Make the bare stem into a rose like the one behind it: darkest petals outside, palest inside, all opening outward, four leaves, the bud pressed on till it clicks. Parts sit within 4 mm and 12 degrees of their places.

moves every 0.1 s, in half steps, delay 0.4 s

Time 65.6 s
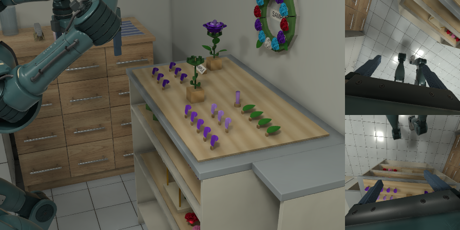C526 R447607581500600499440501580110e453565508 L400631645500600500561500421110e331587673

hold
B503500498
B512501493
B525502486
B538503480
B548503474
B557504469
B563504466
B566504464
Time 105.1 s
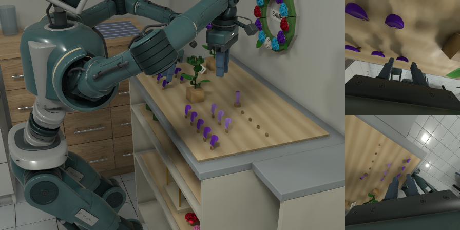C526 R530617547499600501447500415023e486578489 L488660653475596491533500406046e442599704

R500512500500514500500
hold
hold
hold
R500500500 L500512502
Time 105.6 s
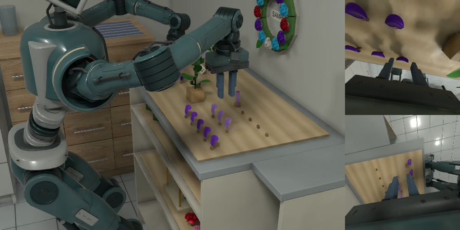C526 R533631545500600500406500466023e488585486 L488660653475596491533500406046e442599704

L500524502500500502500
L500524502
L502512500
hold
hold
L500500500500500500481
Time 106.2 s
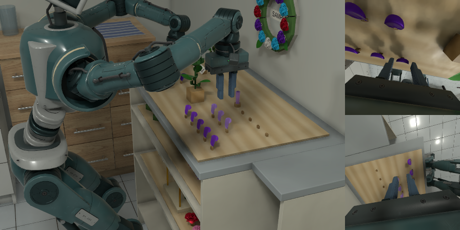C526 R532632545500600500406500467023e488585486 L488663653475596491533500406046e443600704

hold
hold
hold
hold
hold
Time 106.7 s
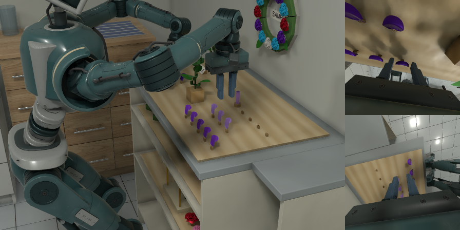C526 R532632545500600500406500467023e488585486 L488664653474596491533500406037e443601704

hold
L500496500
L500490500500500500497
L500482500
L500478500
L500466500
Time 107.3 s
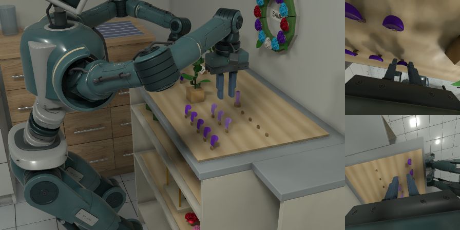C526 R532632545500600500406500467023e488585486 L488664654474596491533500406029e443601704

L500452500
L504434498500504498500
L509424493500510498500
L523410482500518498500e521454467
L540402469500526498500e534448448
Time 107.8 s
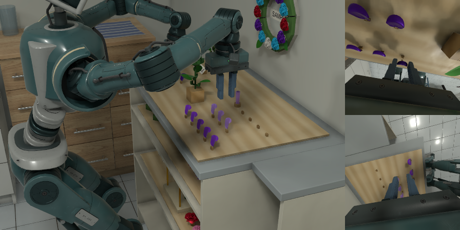C526 R532632545500600500406500467023e488585486 L488658653474596491533500406029e443599704

L555402458502530496500
L564412449502532496500e551452414
L573424443500532494500e550448400
L579434440500532494500e545450385
L581448438500528494500e546470377
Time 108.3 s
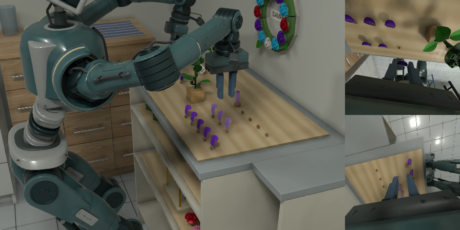C526 R532632545500600500406500467023e488585486 L496633648476597496516500401029e449587693

L581462440500524496500e546496369
L568488449500520496500
L551512460500516496500
L532522476
L515516491500504498500
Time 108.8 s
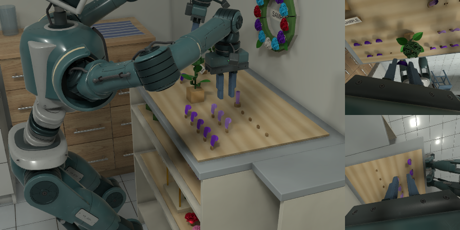C526 R532632545500600500406500467023e488585486 L514617634479598502491500400029e459578670

hold
L500502502
hold
hold
L502512502500498502500
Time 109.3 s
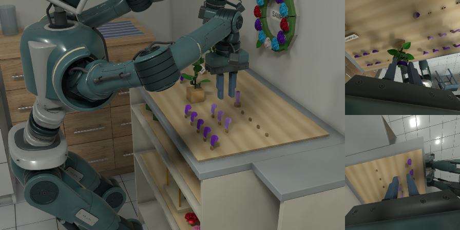C526 R532632545500600500406500467023e488585486 L523619626481598504481500402029e466582651

L504524502500498504500
L504528500
L502522500
L500514500
L500508500
hold
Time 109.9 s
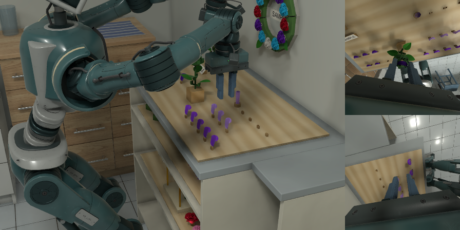C526 R532632545500600500406500467023e488585486 L524621627480598504482500402029e466584651

hold
hold
L500504500
L500508500502500500512
hold
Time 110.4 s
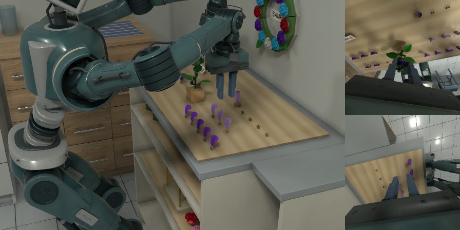C526 R532632545500600500406500467023e488585486 L524625627480598504482500402029e467585652

L500502500500500500500
hold
hold
hold
L502482500
L502462502500498500500
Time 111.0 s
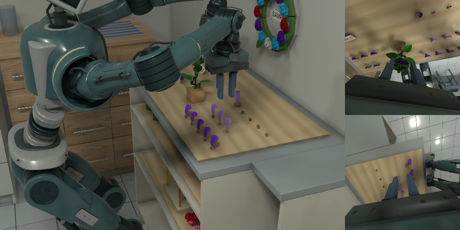C526 R532632545500600500406500467023e488585486 L524626627479598504482500402041e467585652

L495440518500492500500
L483432541500488502505e480456504
L468456574500482502500e465444560
L457490595500478502500e456456609
L452530605500476504500e454482629
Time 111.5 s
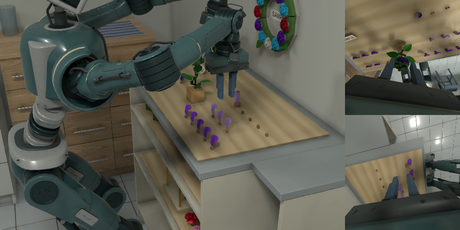C526 R532632545500600500406500467023e488585486 L524622627479598504482500402041e467584650

L454554597500476504500e455500617
L459576585500474504500e458516601
L466588576500474502500e463524585
L471600564500476502500e470534572
L476604552500476504500e477538558
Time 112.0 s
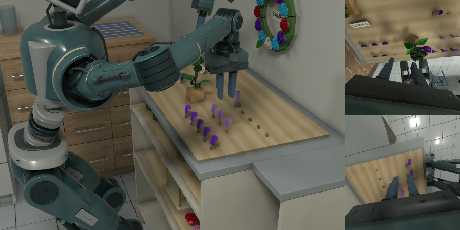C526 R532631545500600500406500467023e488585486 L516615646478597500499500400046e458575668

L481610539500478504500e489544545
L488608527500482502500e496544532
L493590515500486500500e500538520
L498564506500490500500e503528510
L500534502e504514504
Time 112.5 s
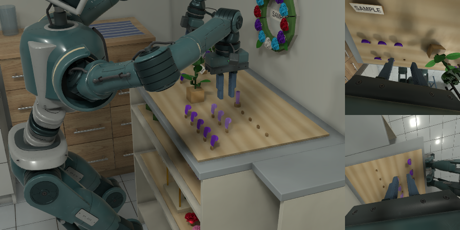C526 R532631545500600500406500467023e488585486 L507639665475597494522500402046e449582690

L500514500
L502502500
hold
hold
hold
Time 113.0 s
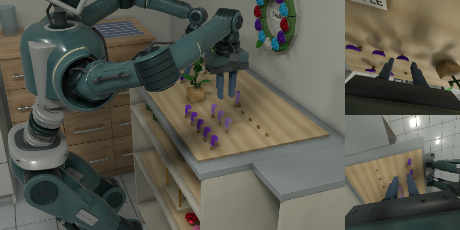C526 R532631545500600500406500467023e488585486 L505660669475596492533500405046e449590695

L500514500
L500526500500500502500
L498524500
L500510500
hold
hold
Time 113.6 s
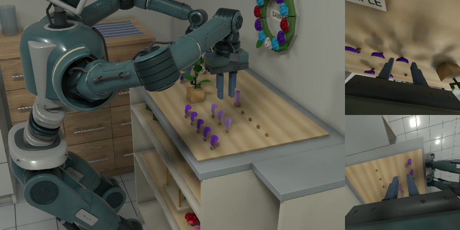C526 R532632545500600500406500467023e488585486 L505662669475596492532500405046e449591695

L500500500498500500481
hold
hold
hold
hold
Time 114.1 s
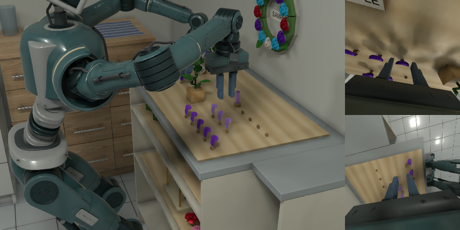C526 R532632545500600500406500467023e488585486 L505664669474596491532500405046e450592695

hold
hold
L500502500500500500497
hold
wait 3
L500496500
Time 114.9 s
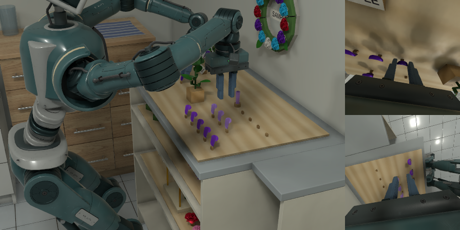C526 R532632545500600500406500467023e488585486 L505664669474596491532499405029e450593695

L500490500
L500482500
L500476500
L500464500
L500448500500502500500
L500430498500522500500e495464486
L500416494500548498500
L501402484502578496500
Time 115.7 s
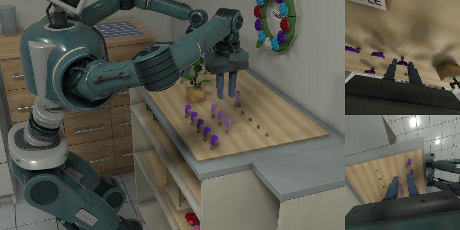C526 R532632545500600500406500467023e488585486 L505660669474596491532500405029e449591695

L500394472500600496500e505454464
L501398458500610498500e505454458
L504408448498612498500e505458460
L507420440498614498500e505466462
L507428432498614498500e499460458
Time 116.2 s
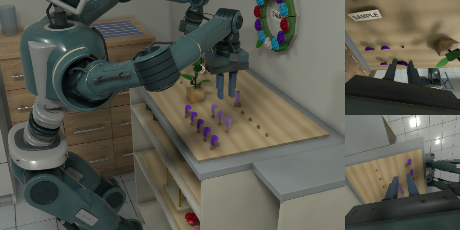C526 R532632545500600500406500467023e488585486 L505639666475597502491500400029e448583692

L506436422498614500500e498458454
L507444414496614500500e499466458
L508456402496614500500e509482461
L508472396496610500500e515494461
L506504400496602502500e520508469
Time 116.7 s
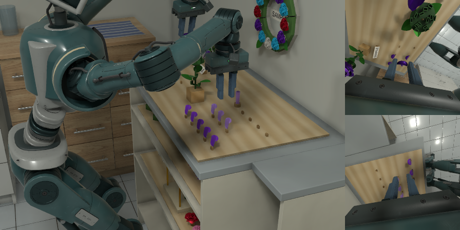C526 R532632545500600500406500467023e488585486 L507616651490597520410500456029e449572681

L504536416498586502500e523520482
L504552450498556502500e520524498
L502548480498528500500
L500530498
L500514500
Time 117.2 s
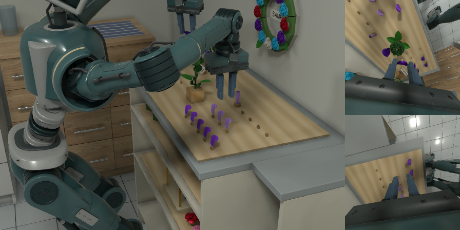C526 R532632545500600500406500467023e488585486 L508610626509598518413499549029e452568670

hold
L500502500
hold
hold
L500514500
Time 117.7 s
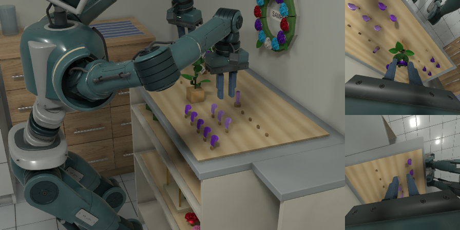C526 R532632545500600500406500467023e488585486 L509619621512598515424499565029e455572671

L502526500500502498500
L502528500
L500522500
L500514500
L500508500
L500504500
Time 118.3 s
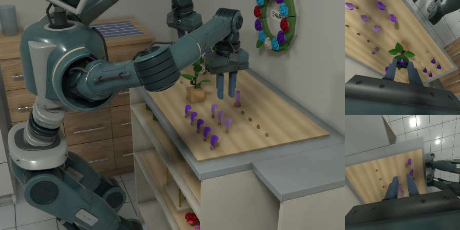C526 R532632545500600500406500467023e488585486 L509623621513598515425500566029e456574672

hold
hold
hold
L500504500
L500506500500500500512
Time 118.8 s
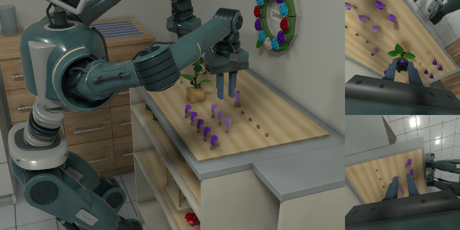C526 R532632545500600500406500467023e488585486 L509625621513598515425500566029e456575673

hold
L500502500
hold
hold
hold
L500484498500496500500
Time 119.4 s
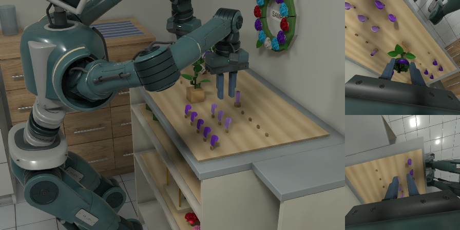C526 R532632545500600500406500467023e488585486 L509626621513598515425500566041e456575673

L496466500500490500500
L487446517502470500500e480468494
L477442542502446500505e469462506
L464462573502420500500e462470529
L455498593502406500500e458484551
L452526597502398500500e459496559
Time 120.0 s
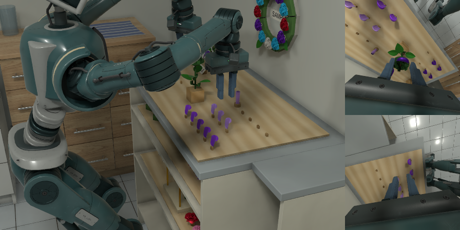C526 R532632545500600500406500467023e488585486 L508623621512598515422500563041e456574672

L453540589504396500500e462502555
L456548581504396500500e466508550
L460554573502396502500e468512548
L463562567502396502500e470516546
L465568564502396502500e472520546
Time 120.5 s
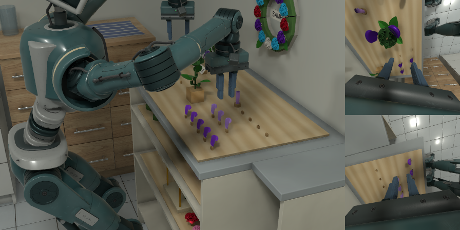C526 R532631545500600500406500467023e488585486 L498618642497598521401500488046e444568684

L467576558502396502500e472526546
L470584554502396504500e472530546
L475592544500402504500e475534542
L481596535500410502500e479546542
L488580521500432502500e487550537
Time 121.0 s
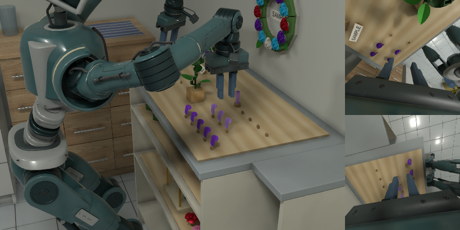C526 R532631545500600500406500467023e488585486 L488632659480597513443500418046e437571694

L495558512502456502500e496540524
L500534502502476500500e499520510
L500516500500490500500e498506504
hold
hold
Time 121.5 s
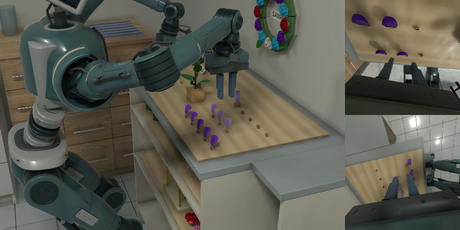C526 R532632545500600500406500467023e488585486 L482655669474596494522499402046e432582705

hold
L500514498
L500526498500500502500
L500524500
L502512500
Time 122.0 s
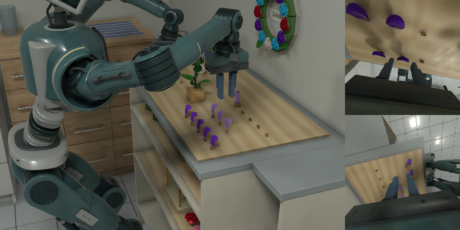C526 R532631545500600500406500467023e488585486 L482660670475596491533500406046e432584706

L500504500
hold
L500500500500500500481
hold
hold
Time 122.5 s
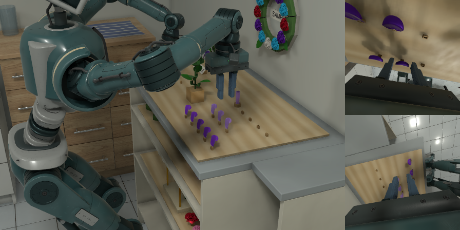C526 R532632545500600500406500467023e488585486 L482664670474596491533500406046e433586706

hold
hold
hold
hold
L500494500500500500497
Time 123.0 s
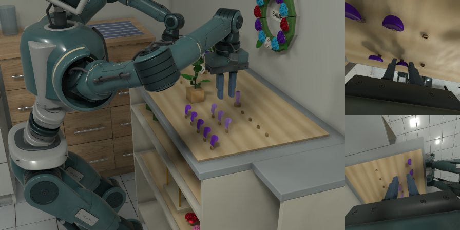C526 R532632545500600500406500467023e488585486 L482664670474596491533500406031e433586706

L500488500
L500484500
L500478500
L500464500
L500450500500502500500
L502436496500512500500e493472489
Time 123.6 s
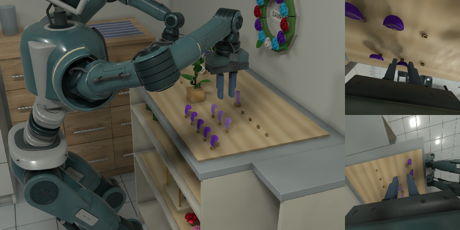C526 R532632545500600500406500467023e488585486 L482662670474596491533500406029e433586706

L509422489500524498500e502464480
L520410471500540498500e519462467
L532404454500556498500e536462453
L543406439500566498500e549464438
L550412430500572496500e554466428
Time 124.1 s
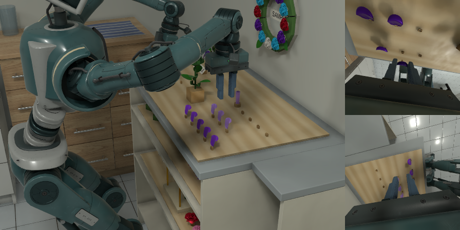C526 R532632545500600500406500467023e488585486 L483650669474596492527500404029e431582705

L554420424500574496500
L558428420498576496500
L561436414498576498500
L563444411498574498500e554490400
L567454405496572498500e550496392
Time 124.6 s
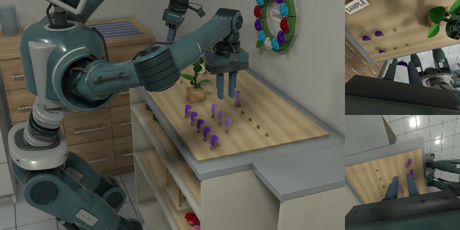C526 R532632545500600500406500467023e488585486 L493626655476597506473500404029e440572692

L567468405496568498500e545506389
L561500414498558498500
L550528430498546498500
L531544460498528498500
L513542487498514498500
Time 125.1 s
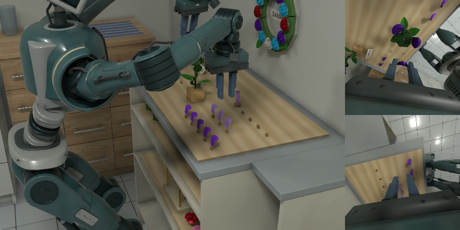C526 R532631545500600500406500467023e488585486 L509611632486598517419499441029e455569667

L502528500
L500514502
hold
hold
hold
